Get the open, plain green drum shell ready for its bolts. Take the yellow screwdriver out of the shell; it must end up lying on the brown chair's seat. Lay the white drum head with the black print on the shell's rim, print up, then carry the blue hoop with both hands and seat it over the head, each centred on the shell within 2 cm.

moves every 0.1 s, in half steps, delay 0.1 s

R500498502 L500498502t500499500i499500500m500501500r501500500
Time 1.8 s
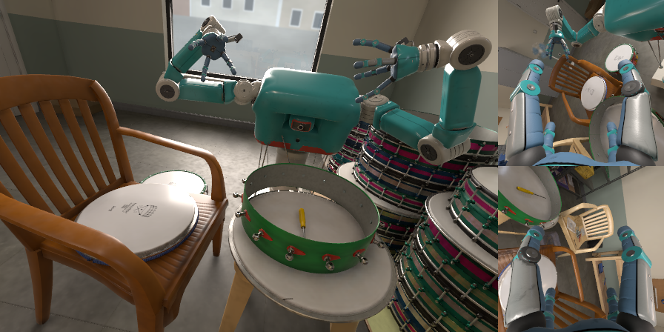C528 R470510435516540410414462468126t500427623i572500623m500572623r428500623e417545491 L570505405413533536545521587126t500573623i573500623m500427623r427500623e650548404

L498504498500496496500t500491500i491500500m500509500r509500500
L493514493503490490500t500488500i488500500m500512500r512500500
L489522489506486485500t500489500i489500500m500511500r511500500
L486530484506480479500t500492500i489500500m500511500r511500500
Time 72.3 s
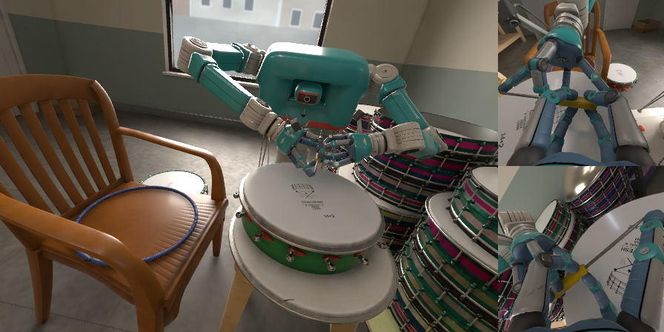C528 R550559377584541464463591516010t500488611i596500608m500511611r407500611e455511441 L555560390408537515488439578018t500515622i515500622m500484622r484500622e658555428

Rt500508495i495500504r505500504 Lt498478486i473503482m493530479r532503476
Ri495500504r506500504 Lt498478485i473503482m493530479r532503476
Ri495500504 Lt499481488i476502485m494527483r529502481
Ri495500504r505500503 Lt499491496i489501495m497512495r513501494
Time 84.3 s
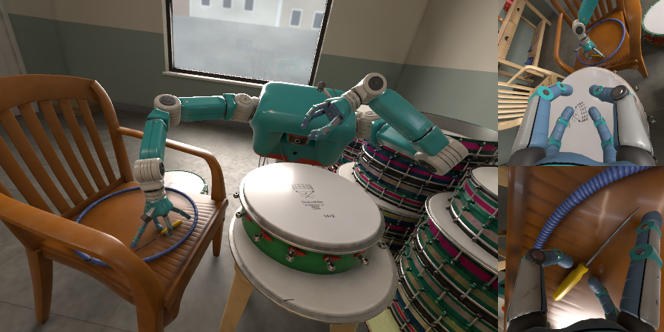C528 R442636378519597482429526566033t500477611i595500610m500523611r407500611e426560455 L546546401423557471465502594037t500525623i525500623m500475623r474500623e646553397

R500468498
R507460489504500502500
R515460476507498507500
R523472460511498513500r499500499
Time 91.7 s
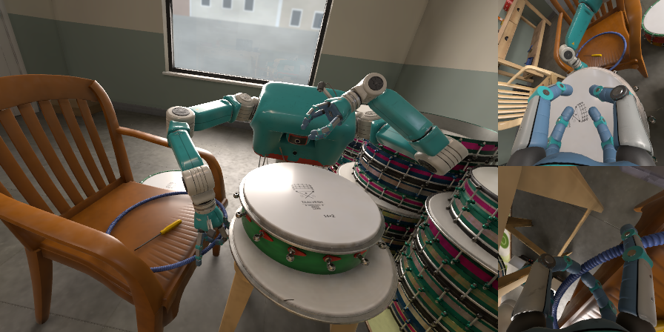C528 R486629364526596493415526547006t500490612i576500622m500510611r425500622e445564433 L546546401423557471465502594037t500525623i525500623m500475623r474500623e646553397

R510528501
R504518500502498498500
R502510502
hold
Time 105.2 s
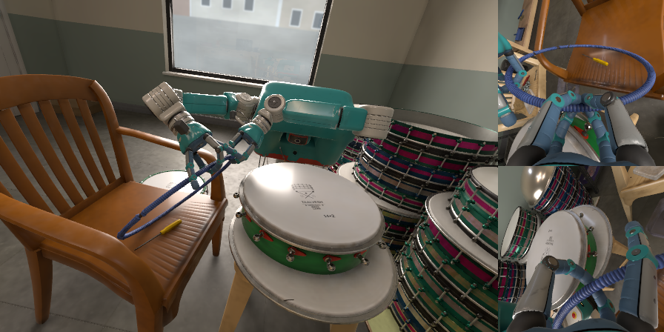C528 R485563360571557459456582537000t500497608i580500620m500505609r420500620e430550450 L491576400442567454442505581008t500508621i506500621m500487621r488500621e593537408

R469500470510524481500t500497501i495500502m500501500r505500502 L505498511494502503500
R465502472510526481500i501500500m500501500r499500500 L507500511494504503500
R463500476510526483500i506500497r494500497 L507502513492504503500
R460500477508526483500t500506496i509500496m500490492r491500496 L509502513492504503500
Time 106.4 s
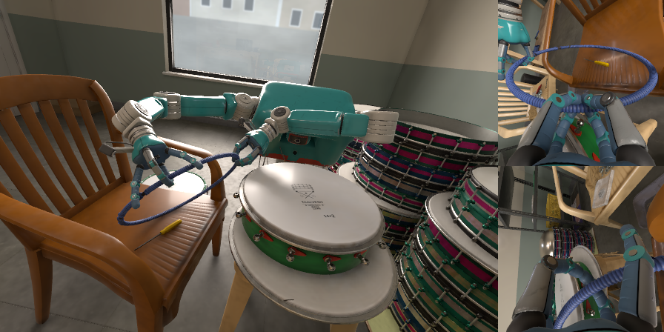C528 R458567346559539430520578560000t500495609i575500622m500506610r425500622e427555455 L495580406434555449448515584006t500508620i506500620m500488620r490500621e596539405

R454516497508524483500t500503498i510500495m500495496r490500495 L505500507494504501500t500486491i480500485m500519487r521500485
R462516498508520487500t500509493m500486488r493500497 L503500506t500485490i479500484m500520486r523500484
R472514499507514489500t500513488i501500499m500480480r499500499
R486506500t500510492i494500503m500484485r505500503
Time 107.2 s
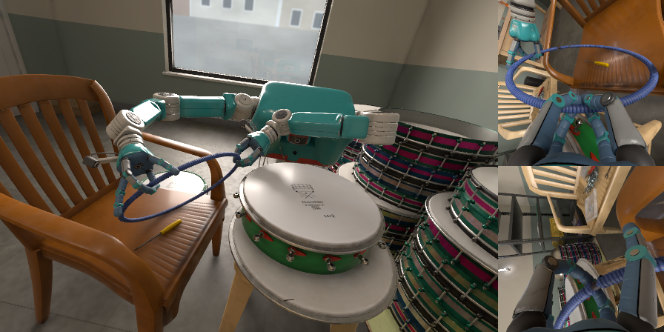C528 R448572344551536422541569559000t500496608i577500621m500505609r422500621e425556458 L496581406432553449450517585005t500507620i505500620m500489620r491500620e597540405

R488506501506504497500t500498501i504500498r497500498
R478518500511508491500t500502498i508500496m500495496r493500496
R468526498515514488500t500509493m500486488
R464534500522516486500t500514488i502500499m500479480r498500499 L502494504498500502500
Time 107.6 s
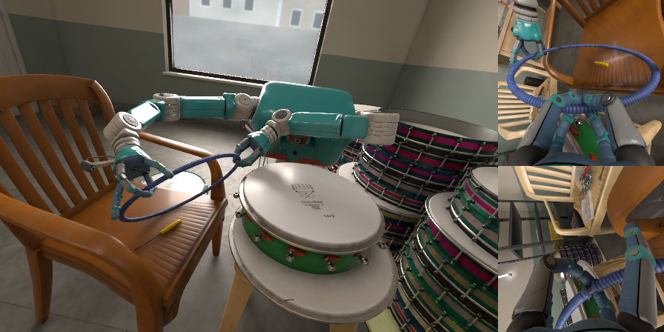C528 R445576344549538422547564561000t500495609i581500619m500506609r419500620e425557458 L496581406432553449450517585005t500507620i505500620m500489620r491500620e597540405

R461540504524518485500t500510492i495500502m500484485r504500502e502492496
R461542506526520485500t500506496i494500503m500489492r506500503e503496494 L502496502e500494500
R461540508526520487500t500501499i494500503m500495497r506500503e503502494
R465542510526520487500t500498502i494500503m500501501r506500503e503502494
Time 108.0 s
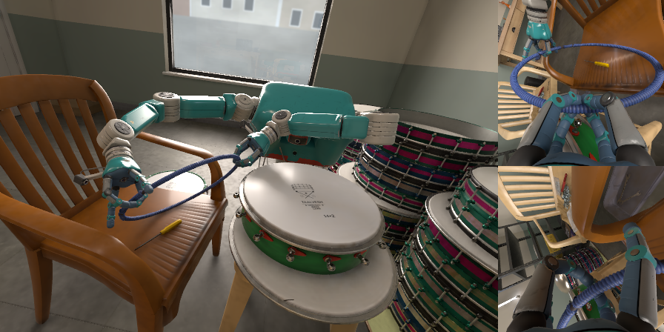C528 R436585344543547423562546563000t500497608i578500621m500505609r422500621e425557457 L496581406432552449449517585005t500507620i505500620m500489620r492500620e597540405

R466544514526520487500t500497501i499500500r501500500
R468544516526518485500i505500498r496500498
R469542521528518485500t500502498i509500495m500495496r491500495
R471544523528518487500t500509493m500486488
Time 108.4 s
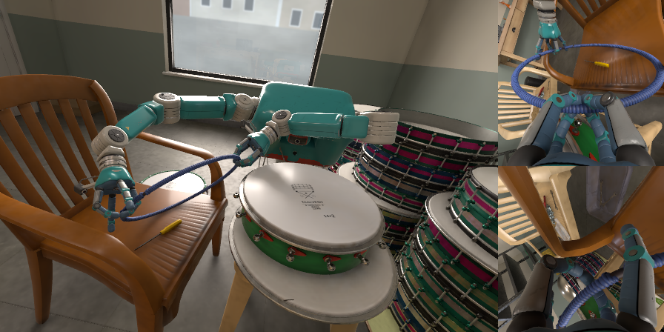C528 R429596347538557427575526560000t500494609i578500621m500507610r423500621e426557456 L496581406432552449449517585005t500507620i505500620m500489620r492500620e597540405

R473542523528518487500t500514488i502500499m500480480r498500499
R477542526530516487500t500510492i495500503m500484485r506500503
R481540526529516489500t500506496i494500503m500489492r506500503
R483540528529516489500t500501499i494500503m500495497r506500503
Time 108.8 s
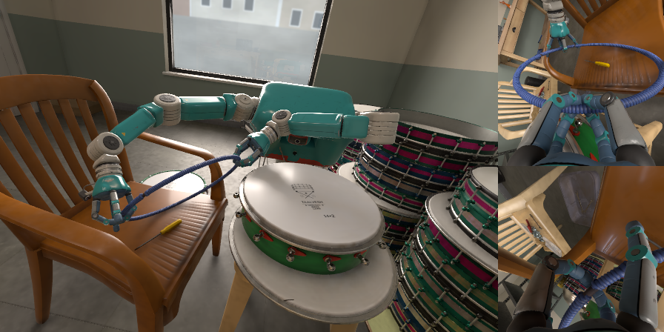C528 R424606352536568436584506553000t500497608i580500620m500505608r420500620e427558455 L496581406432552449449517585004t500507620i505500620m500489619r493500620e597540405

R484540530531514489500t500498502i494500503m500501501r506500503
R486538531531512489500t500498501i499500500r501500500
R488536533531512489500i505500498r495500498
R490536533531510489500t500502498i509500495m500495496r491500495
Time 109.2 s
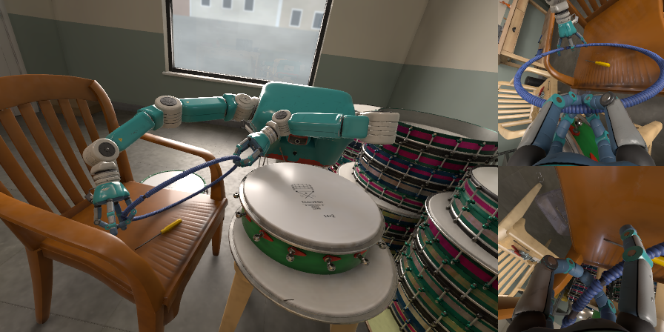C528 R420616358536578449589487543000t500494609i575500622m500507610r425500622e428560452 L496581406432552449449517584004t500507620i504500620m500489619r493500619e597540405

R492532533529510491500t500509493m500486488r492500496
R494528532527508491500t500513488i502500499m500480480r498500499
R495522528523506493500t500510491i494500503m500484485r506500503
R498516518517504494500t500505496i494500503m500490492r506500503
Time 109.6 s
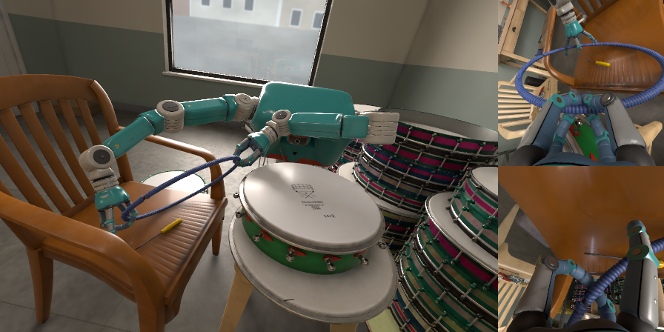C528 R419624365539585464590472532000t500497608i582500618m500505608r418500619e431563448 L496581406432552449449517584004t500507620i504500620m500489619r493500619e597540405

R501506510t500501499i494500503m500496497r506500503
Rt500497502i494500503m500501501r506500503 Lt500486491r519500487
R500496504i499500500r501500500
Rt500498501i505500498m500501500r495500497
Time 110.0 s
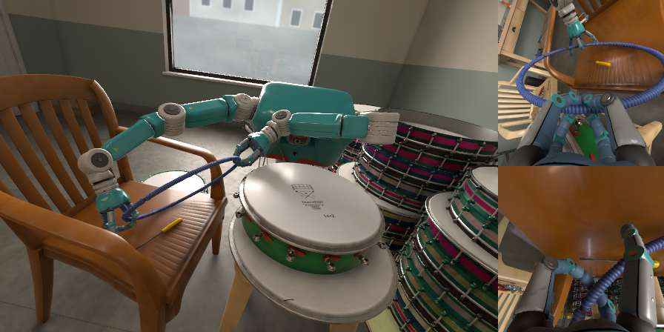C528 R419626367540586468590468529000t500495609i575500622m500506609r425500622e433565445 L496581406432552449449517584005t500507620i504500619m500489619r493500619e597540405

R500496502502498500500t500503497i509500495m500495495r491500495
R499498506506496505500t500509492m500486487
R499502510511494509500t500513488i502500499m500481481r498500499
R494504515517494514500t500510492i494500503m500485487r505500502
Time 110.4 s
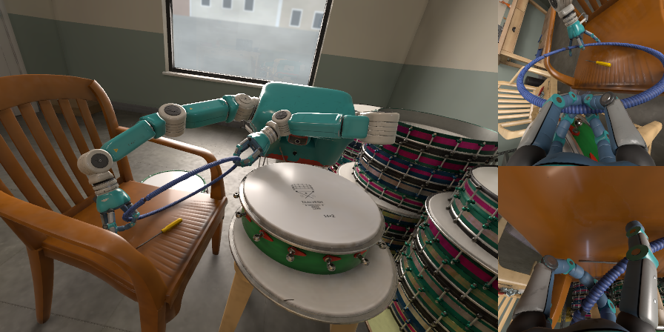C528 R419626368539588472590470530000t500496607i582500618m500505607r418500618e434565444 L496581406432552449449516584005t500507620i504500619m500489619r494500619e597540405

R496508520520494516500t500505496i494500503m500490493r506500503
R496508522522500515500t500501500i494500503m500496498r506500503
R495508524525508511500t500497502i494500503m500501502r505500502
R495510526523512509500i499500500m500502502r500500501
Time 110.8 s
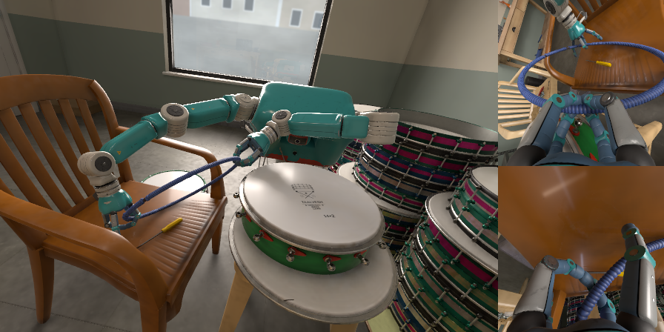C528 R418629372530595487593474526000t500496608i576500621m500505608r424500621e436564441 L496581406432552449449516584004t500507620i504500619m500489619r494500619e597540405

R497510526521512506500i505500498m500501501r495500498
R498508522517512506500t500503498i509500495m500495496r491500496
R498504516511510505500t500510493i508500496m500486488 L502492502
R493490509504506504500t500514488i502500499m500479480r498500499 L498486500502502502500
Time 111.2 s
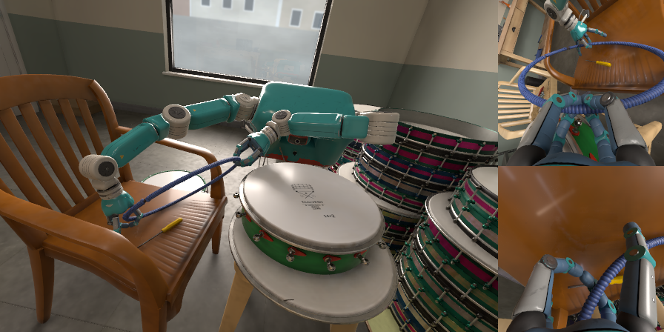C528 R417632377525597499596476514000t500495609i580500620m500506609r419500619e438564439 L496581406432552449449516585004t500507620i504500619m500489619r494500619e597540405

R486474502500502504500t500511492i495500503m500483486r504500502 L497478494504502504500
R478460498495502506500t500506496i494500503m500489492r506500503 L495470489505500507500
R472446495491504507500t500501499i494500503m500495497r506500503 L494462483509500509500m500518488
R466436494489504507500t500497501i494500503m500500501r506500503 L492454479511502511500
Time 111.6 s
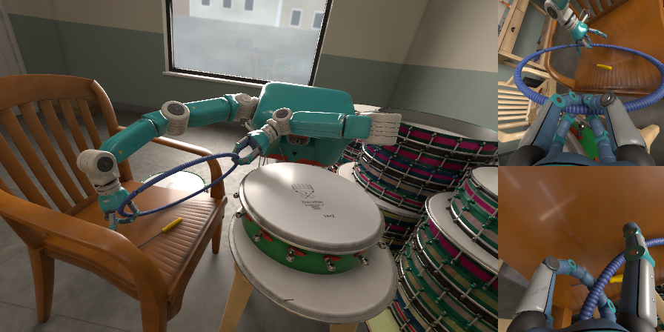C528 R414627377521598498597480511000t500497609i578500621m500506609r421500620e437562440 L494578404430552452449511585002t500507620i504500619m500491619r494500619e598540404

R465428492489504507500i499500500r501500500 L493452475513502512500t500486491i480500485r518500486
R464424494489504509500i505500497r496500498 L495450475515502514500
R464422498489504509500t500503498i509500495m500492495r492500496 L495450475517502514500
R466420500489504507500t500510493m500482486 L497452475517504514500r518500487
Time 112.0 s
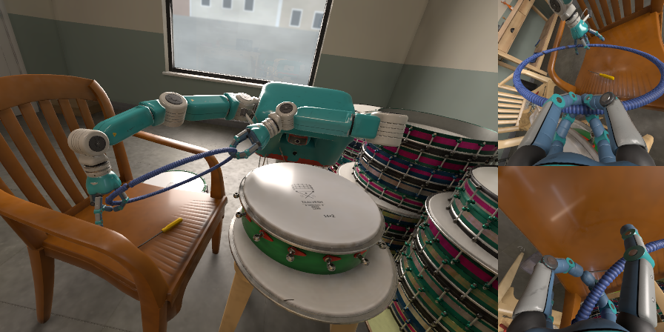C528 R407614376514599491599487510002t500494609i577500621m500509612r422500621e435554443 L492570399425551458450498587002t500507620i504500619m500491618r494500619e601540403

R465422504489504507500t500514488i503500499m500476477r498500499 L497456477519506514500
R466422512489504507500t500511491i497500502m500478479r502500501 L500460480520506516500
R471426523489504507500t500507494i494500503m500483486r506500503 L506468485522508517500
R488434535488506501500t500503497i494500503m500490493r506500503 L521478490524510517500
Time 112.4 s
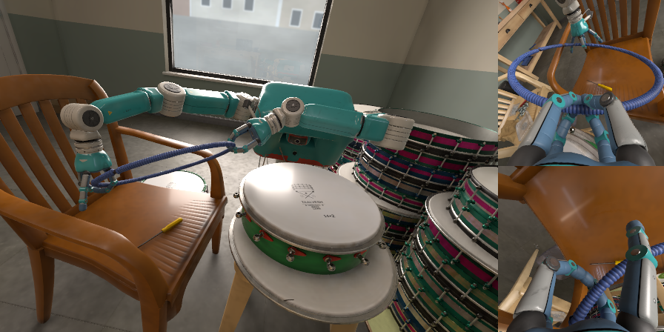C528 R400599377509598484599493508000t500498608i581500619m500506609r419500619e432547448 L490564395418548469456481587002t500507620i504500619m500492618r494500619e605541401

R507444545487506494500t500499500i494500503m500496498r506500503e463460580 L539484492524512517500t500485490m500517489
R525454545489506489500t500497501m500499500 L551490494523514513500i480500485
R538462540492506485500i502500499r498500499 L557492492519514510500
R539470531494506485500i507500496r494500497 L551492494513510508500
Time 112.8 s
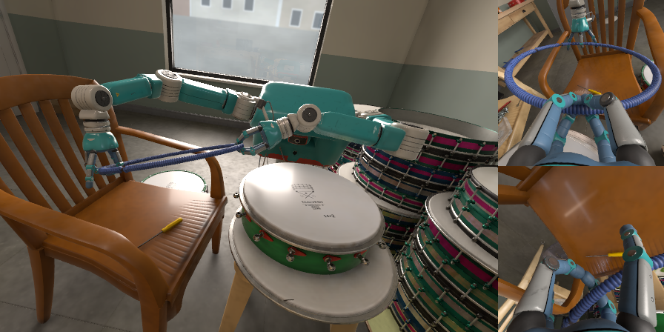C528 R403590385511596476599489504000t500496609i575500622m500509611r425500622e425539463 L497563393411543485466462586001t500507620i504500619m500492618r494500619e615546398

R532474522493504487500t500506496i509500495m500486490r491500495 L543492495509508505500e549502493
R519482512t500512491i506500497m500479481r495500497 L524490499
Rt500513489i500500501m500476478r500500499 L512492499
R498490502t500509492i494500503m500480483r506500503
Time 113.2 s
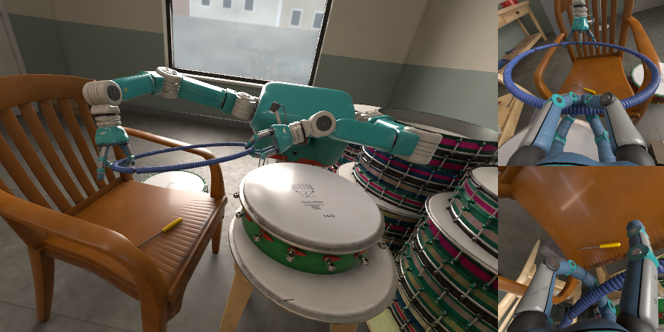C528 R409588389517595473599483502000t500498608i583500618m500506609r418500619e422537472 L503563393410542491472456585001t500507620i504500619m500492618r494500619e624547396

Rt500505495i494500503m500487490r506500503 L506490501
R500490502498500496500t500501499i494500503m500493496r506500503 L508490501
R509486509497502494500t500497501i494500502m500499500r506500503 L518490498502502502500
R522482515497504492500i499500500r500500501 L533490496506504503500
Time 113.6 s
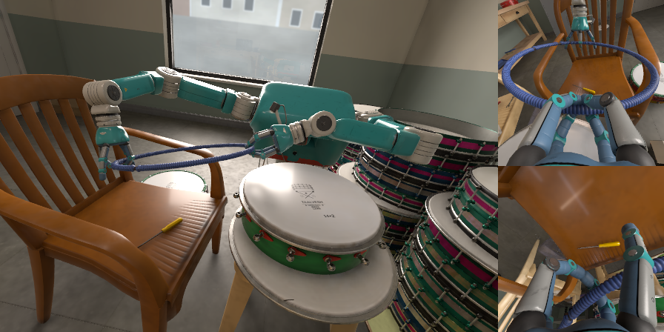C528 R410588389518595473598482502000t500497609i577500622m500507610r424500622e422537472 L504563393409542492472456585001t500507620i504500619m500492618r494500619e624547396

R536478520495504487500i505500497r494500497 L543492495506506503500
R546476521496504485500t500503498i510500495m500491494r491500495 L551492494507506505500
R556472524498506482500t500509493m500483486 L561492493507508505500
R564470525498506480500t500514488i502500499m500477478r498500499 L567492492510508503500
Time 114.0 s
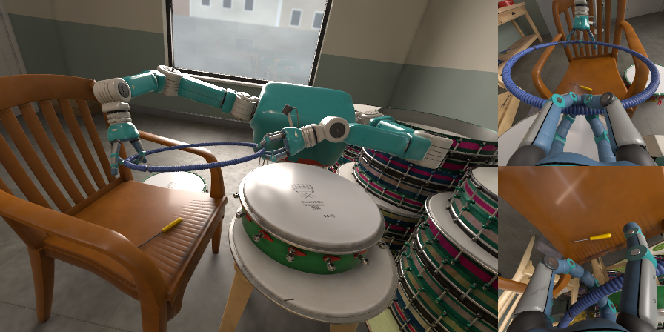C528 R418585393525593471597474499000t500496609i580500619m500507611r420500619e421536478 L513563391408540497477451584001t500507620i504500619m500492618r494500619e632549396

R570470526500506480500t500510492i494500503m500481483r505500503 L572492490510508503500
R572468522502506480500t500506495i494500503m500487490r506500503 L576492486510508503500
R573466516506504479500t500502498i494500503m500493496r506500503 L576492482510508501500
R574466508508502479500t500498501i494500503m500499500r506500503 L575490478508506499500
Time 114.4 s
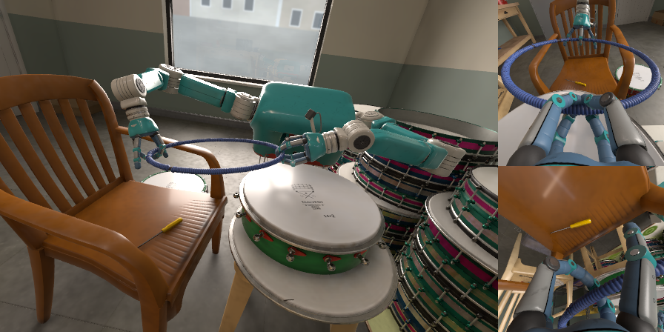C528 R434581398536589472592461494000t500497609i578500621m500506610r422500621e420536485 L527564389408538506483445582001t500507620i504500619m500492618r494500619e645555397

R574466500508502481500i499500500r501500500 L576490472508506497500
R577466497508502481500t500498500i505500498r495500498 L574490470509506495500
R575466492508500479500i509500496r492500496 L572490468507504495500
R576468488508500481500t500506495i509500495m500489490r491500495e508492467 L572490466507504493500
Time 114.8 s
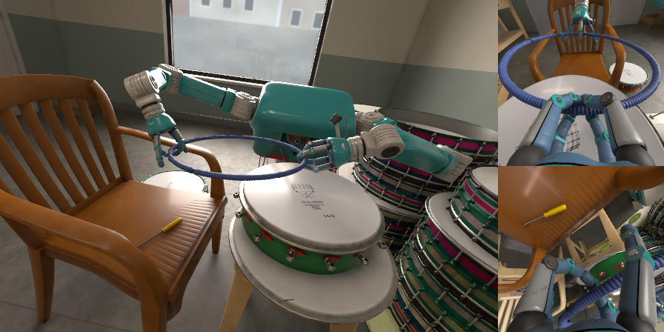C528 R450576397547586478586450489000t500495610i578500621m500507611r423500621e420535482 L542563383409540512485441579001t500507620i504500619m500492618r494500619e656560400

R576468484508500481500t500512490i504500498m500481481r496500498e510490463 L573490464507504493500
R576468482508500481500t500513489i499500500m500479479r501500500 L571490464505504491500
R575472480506500483500t500508493i494500503m500486487r506500503 L571492464503504490500
R577474481504500482500t500504497m500491494 L571492464501504490500e523484511
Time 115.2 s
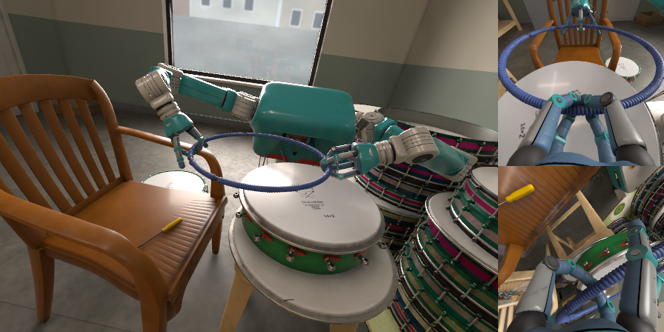C528 R466572394557581484579441485000t500497608i582500619m500505609r418500619e422534475 L557563376412545517483438577001t500507620i504500619m500492618r494500619e662561402

R577476481502500484500t500499500i494500503m500498499r506500503 L573492464501504488500
R577480479500502484500t500498501i495500502m500501500r505500502 L570492466499504488500
R577488479500502486500i501500499r499500499 L570500468499502488500
R575494478497502488500t500499500i506500497r494500497 L568506469497502488500
